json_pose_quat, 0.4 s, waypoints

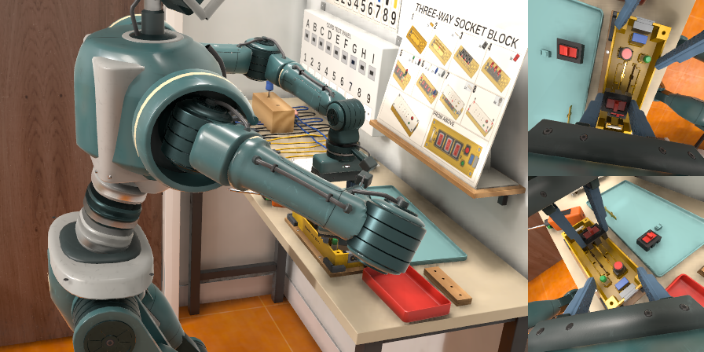R 408 -54 57, 35 64 -69, 88 -47 0, 73. L 428 46 76, 0 0 -100, -100 0 0, 43. Base. Camera -215 -1203 732, 33 86 -39, 94 -33 6
{"right": {"position": [0.408, -0.054, 0.057], "rotation": [0.201, -0.789, -0.471, -0.339], "gripper": 0.073}, "left": {"position": [0.428, 0.046, 0.076], "rotation": [0.000, -0.705, 0.709, -0.002], "gripper": 0.043}, "base": [0.000, 0.000, 0.000]}

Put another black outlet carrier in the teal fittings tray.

{"right": {"position": [0.408, -0.056, 0.049], "rotation": [0.194, -0.793, -0.473, -0.332]}, "left": {"position": [0.505, 0.037, 0.077], "rotation": [0.000, -0.706, 0.709, -0.002], "gripper": 0.031}}
